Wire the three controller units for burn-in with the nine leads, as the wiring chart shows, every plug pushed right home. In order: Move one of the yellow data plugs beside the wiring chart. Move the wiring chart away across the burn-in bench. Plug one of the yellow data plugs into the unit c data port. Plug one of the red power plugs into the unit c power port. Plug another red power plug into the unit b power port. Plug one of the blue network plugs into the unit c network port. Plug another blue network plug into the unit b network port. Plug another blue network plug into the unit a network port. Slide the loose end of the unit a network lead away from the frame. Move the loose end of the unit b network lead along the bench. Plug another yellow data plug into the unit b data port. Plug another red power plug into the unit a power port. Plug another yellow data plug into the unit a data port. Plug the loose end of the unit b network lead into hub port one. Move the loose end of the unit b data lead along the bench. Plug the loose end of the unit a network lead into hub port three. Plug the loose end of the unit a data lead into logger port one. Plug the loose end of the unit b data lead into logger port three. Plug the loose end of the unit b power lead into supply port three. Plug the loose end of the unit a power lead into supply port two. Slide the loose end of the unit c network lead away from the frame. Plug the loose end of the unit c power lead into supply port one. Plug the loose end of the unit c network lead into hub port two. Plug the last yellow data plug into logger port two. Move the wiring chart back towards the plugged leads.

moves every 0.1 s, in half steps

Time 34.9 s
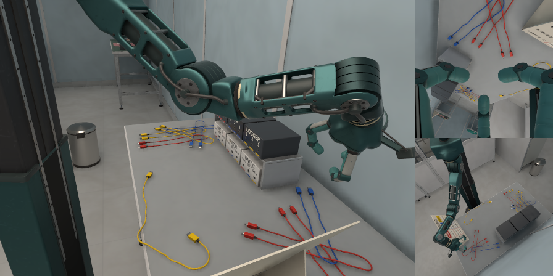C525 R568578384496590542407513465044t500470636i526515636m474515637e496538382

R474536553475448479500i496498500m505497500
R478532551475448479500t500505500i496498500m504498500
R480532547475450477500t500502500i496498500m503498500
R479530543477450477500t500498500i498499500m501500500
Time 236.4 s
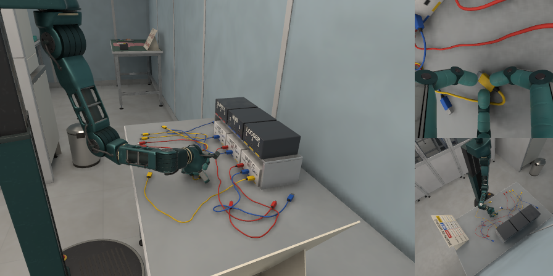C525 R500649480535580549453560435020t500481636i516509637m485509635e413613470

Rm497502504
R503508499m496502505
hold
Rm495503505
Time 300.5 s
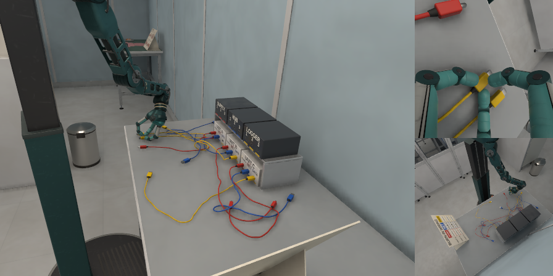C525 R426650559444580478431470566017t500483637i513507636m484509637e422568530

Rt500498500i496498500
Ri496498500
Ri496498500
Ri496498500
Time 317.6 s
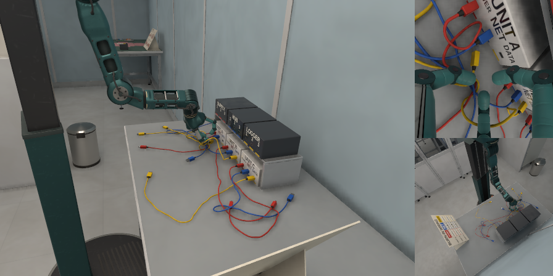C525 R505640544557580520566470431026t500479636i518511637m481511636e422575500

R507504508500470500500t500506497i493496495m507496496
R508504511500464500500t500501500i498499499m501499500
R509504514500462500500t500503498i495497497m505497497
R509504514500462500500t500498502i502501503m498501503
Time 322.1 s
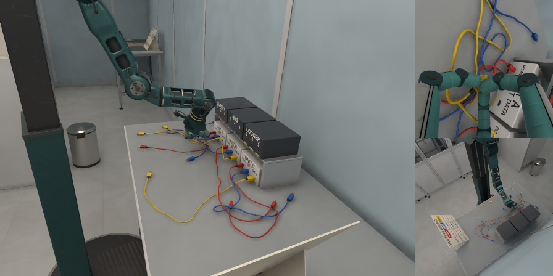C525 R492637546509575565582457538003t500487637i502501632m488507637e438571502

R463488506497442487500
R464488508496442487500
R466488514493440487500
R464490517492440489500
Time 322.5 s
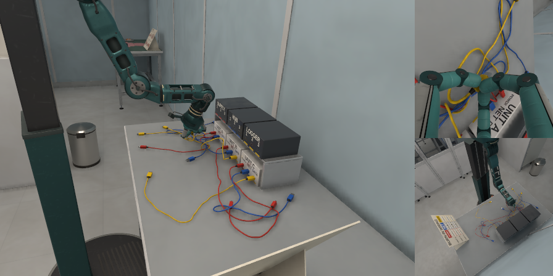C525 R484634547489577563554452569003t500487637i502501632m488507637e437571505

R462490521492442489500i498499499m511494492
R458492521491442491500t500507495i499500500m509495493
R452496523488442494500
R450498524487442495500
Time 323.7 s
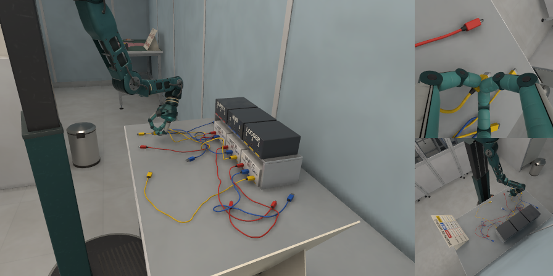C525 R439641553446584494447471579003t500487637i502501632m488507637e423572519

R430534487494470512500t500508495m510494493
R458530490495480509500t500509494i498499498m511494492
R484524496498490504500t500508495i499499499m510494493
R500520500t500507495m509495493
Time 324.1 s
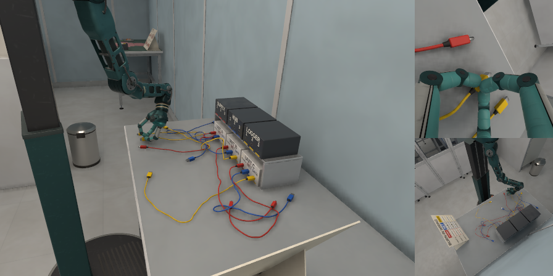C525 R429647550443580482436470571003t500487637i502501632m488507637e420572520

R505512503502498501500
hold
Rt500508495m510494493
Rm511494492
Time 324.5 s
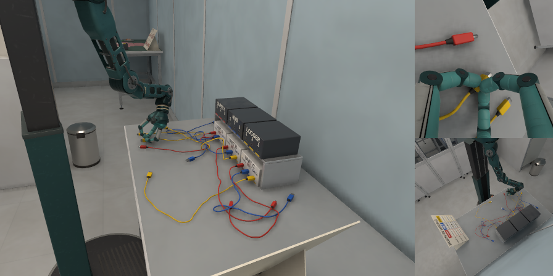C525 R430649551443580482435469570003t500487637i502501632m488507637e421572521

Rt500507496i498499499m509495494
Rt500502498i499500499m503498498
Rt500499500i501500500m499500500
Rt500498500i501501500m499501500
Rt500498500i502501500m498501500
Rt500497500i503502500m497502500
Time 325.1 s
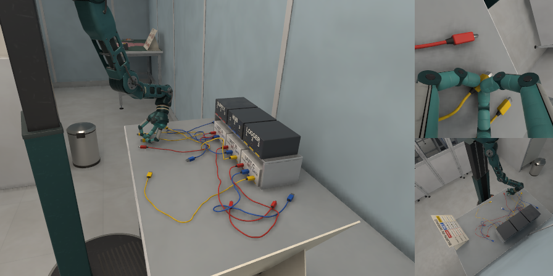C525 R430649551443580482435470570007t500485637i503502632m486508637e421572521

Rt500495500i508505502m495503500
Rt500490499i515509503m491505499
Rt500489500i517510504m490506499
Rt500492499m494504499
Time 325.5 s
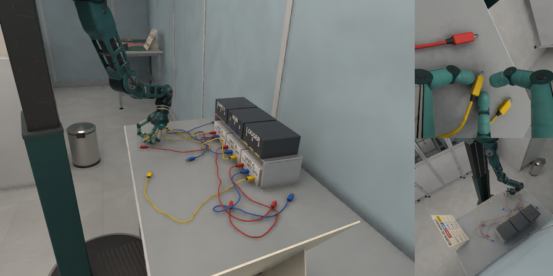C525 R430649551443580482435470570032t500474637i518510635m478513636e421572521

Rt500497500i508505502
hold
hold
hold
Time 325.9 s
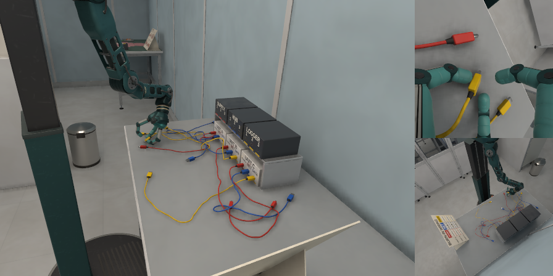C525 R430649551443580482435470570038t500473637i523513636m476514636e421572521

R502498501
R505486503
R510476503
R508480502
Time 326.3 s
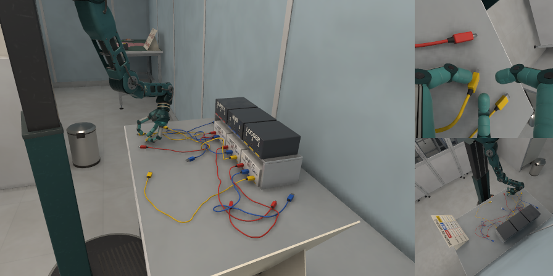C525 R431646551443580482435470570038t500473637i523514636m476514636e421572520

hold
hold
hold
hold
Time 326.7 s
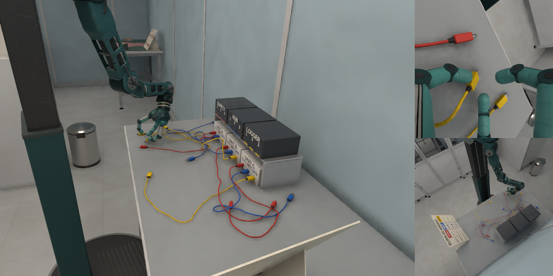C525 R431645551443580482435470570038t500473637i523514636m476514636e421572520

hold
hold
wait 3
R501502498501502489500t500502499m501500500
R502502496502504479500t500504498i496498498m504498498
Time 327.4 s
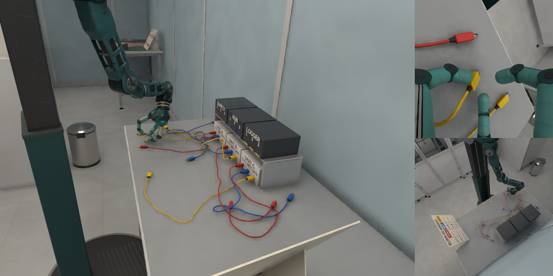C525 R431646551447583483434472570037t500473636i523514636m477514636e420572520

R500504496502504474500t500502500i499499500m502499500
R501504494503502472500t500502499i497498499m503498499
R501504494503502472500t500500501i500500501m501500501
R502502496502502474500t500501499i497498499m503498499
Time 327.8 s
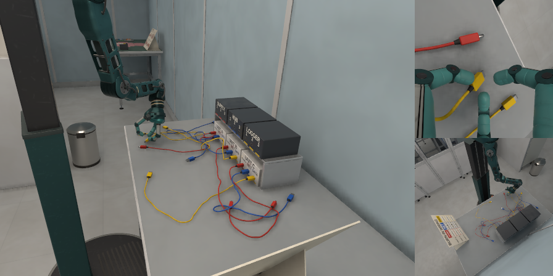C525 R432646550464592485431484571032t500476636i521512636m479512636e415575513

R502504496502504474500t500506497i492495496m508495496
R502504496502504474500t500503501i498499501m502499501
R503504495502502474500t500502500i498499500m502499500
R503502495502502474500t500499502i502501503m497502503
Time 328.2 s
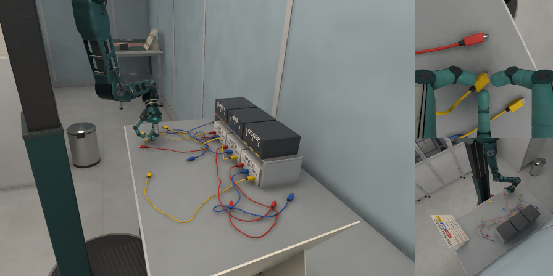C525 R433647549481597487431496572023t500479636i517510635m483510635e411576509

R503502495504502475500
R502502496504502475500
R501502498502502483500
hold
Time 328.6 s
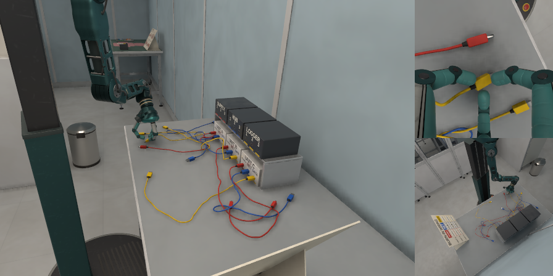C525 R434648549496599490432505573026t500479636i518510636m481511636e409576505

hold
R501502498506510501500
R499502497512520502500
R498502499517524502500
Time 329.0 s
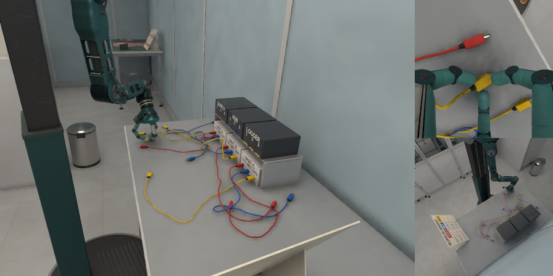C525 R434648549494600496439500579026t500479636i518510636m481511636e408577504

R497500501518524500500
R499500502518524500500
R499500502515524501500
R500500500511516501500
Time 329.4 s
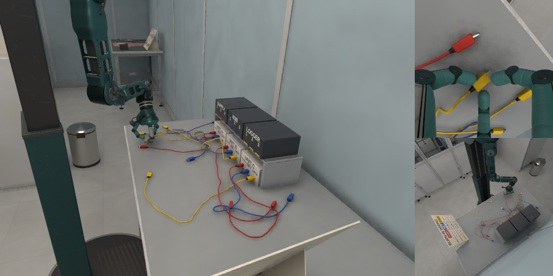C525 R434648549494599509454490588026t500479636i518510636m481511636e407577499

hold
R500500500500500500500
hold
hold
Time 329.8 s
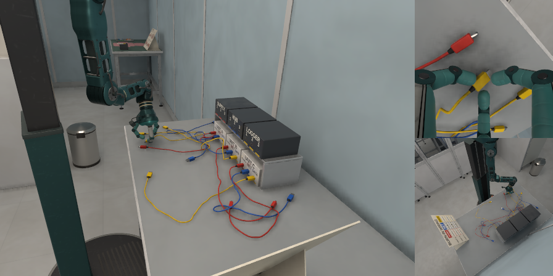C525 R434648549494599509454489588026t500479636i518510636m481511636e407577498

hold
R501500498t500503500i498499500m502499500
Rt500505500i496498500m504497500
Rt500505500
Rt500504500i496498500m504497500
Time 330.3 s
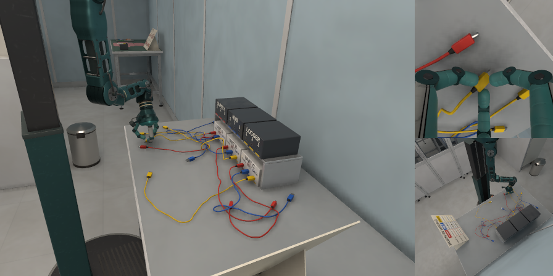C525 R434648549494599509454489588019t500482637i515509636m484509637e407577498

Rt500499500i496498500m500500499
Ri496498500m500500499
Ri496497500
Ri496497500
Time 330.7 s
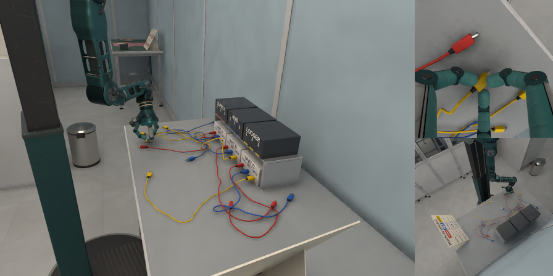C525 R434648549494599509454489588017t500481637i511506637m484509636e407577498

Ri496497500
Ri496497500
Ri495497500
Rt500503499i498499498m503498499
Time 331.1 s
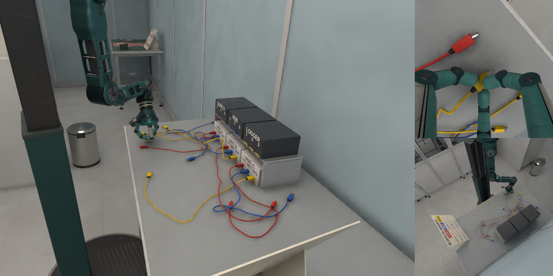C525 R434648549494599509454489588013t500481637i506503637m484509636e407577498

Rt500508496i493496494m509495495
Rt500511493i489494489m514492490
Rt500512493i489494490m515491489
hold
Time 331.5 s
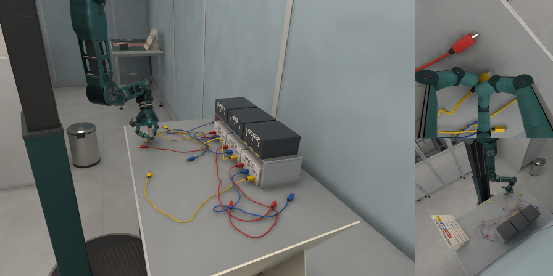C525 R434648549494599509454489588011t500482637i496497627m484509636e407577498

Rt500513492i497498499m516491489
hold
Ri500500502m516491488
R502498501502502501500
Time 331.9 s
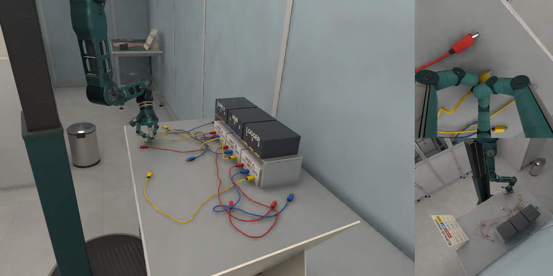C525 R434648549494599509454489588012t500483637i494496627m484509637e407577498

R508480497504510500500
R519464494508522502500
R531460491516538504500
R541464490521550504500
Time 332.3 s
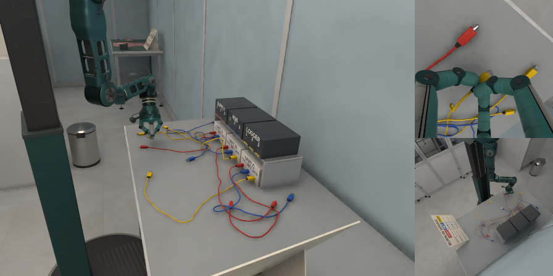C525 R439641548495598519473480594011t500483637i494497627m484509637e406577496

R548468491523556503500
R549470492524556501500
R551472493522556500500
R554474492522556500500
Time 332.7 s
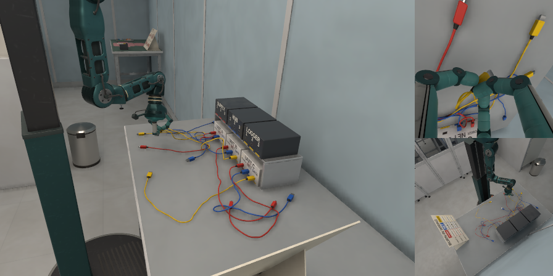C525 R449635547505593535512464593011t500483637i494497627m484509637e405577494

R557478494523556499500
R560480493523556499500
R564482495523556499500
R565486495523556499500
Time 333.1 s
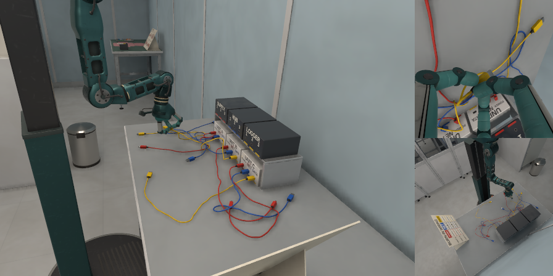C525 R463631546522586545546450573011t500483637i494497627m484509637e405577494

R565490495522556500500
R567494496522556500500
R569498497522556500500
R568502495521556502500
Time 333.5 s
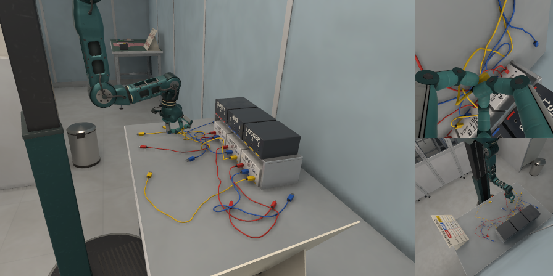C525 R477630545541579546570441540011t500483637i494497627m484509637e407577496

R567506496522558505500
R567508496521558507500
R563514496522556509500
R560516497522554509500
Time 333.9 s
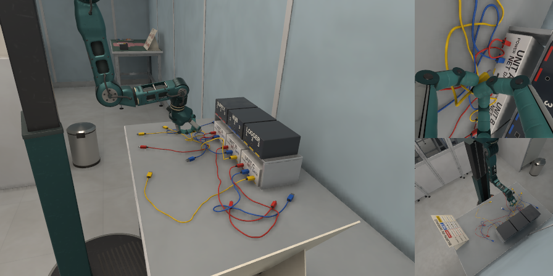C525 R491632545554575538582442498011t500483637i494497627m484509637e413577498

R557520498521554511500
R555524499520556513500
R550526499521556515500
R546530499520554517500
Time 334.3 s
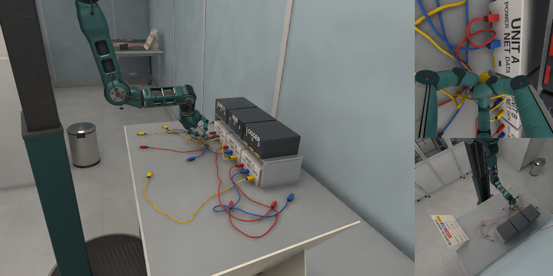C525 R503637544559576527578454458011t500483637i494497627m484509637e420576500

R542532501519552519500
R539534507518548518500
R540532509511532513500t500514491i498499499m518490488
R539526511
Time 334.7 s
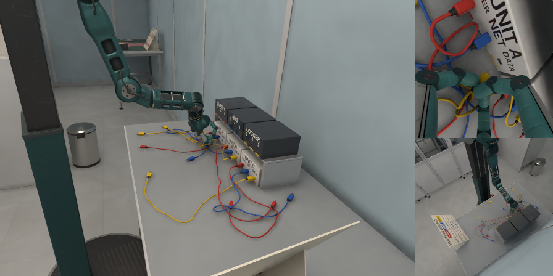C525 R511644545557580518567468433012t500483638i493496627m484509638e429574503

R526514507
hold
Rt500515491i499499500m519489486
hold
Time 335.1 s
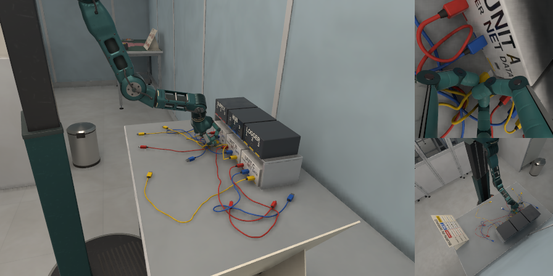C525 R514645546557580518567468433013t500484638i492495627m484509639e433572504

hold
hold
R509502505t500515489i499499499m520488484
R514502507
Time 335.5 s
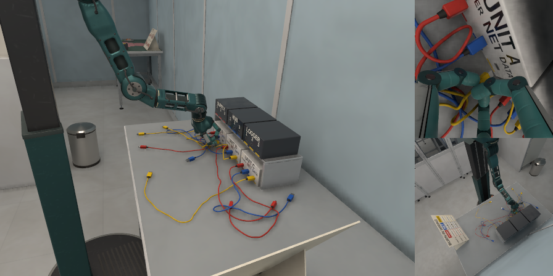C525 R515645546557580518567467433013t500484639i491495626m484509639e434572504

R516500508500498500500
R511500506
R509498505
R507500504
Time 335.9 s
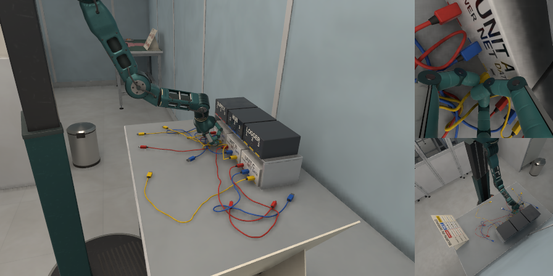C525 R517645547557580518567468434014t500484639i491495626m484509639e437571505

R505500503
R508498502501500498500
hold
hold
